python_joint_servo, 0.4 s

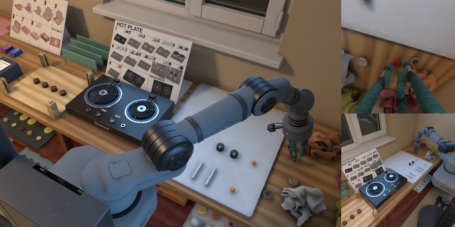R joints 35 -5 74 52 -24 48 -4, 654 -405 38, 13 -22 -97, 52 85 -13, 29. Torso joints 832. Base. Camera -229 -335 982, 62 35 -70, 50 -87 1
arm.servo_j([0.618, -0.093, 1.291, 0.916, -0.418, 0.835, -0.072])
arm.gripper.move(0.029)
torso.move(0.832)
base.move(0.000, 0.000, 0.000)

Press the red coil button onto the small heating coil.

arm.servo_j([0.555, -0.160, 1.012, 1.423, -0.476, 0.604, 0.249])
arm.gripper.move(0.021)
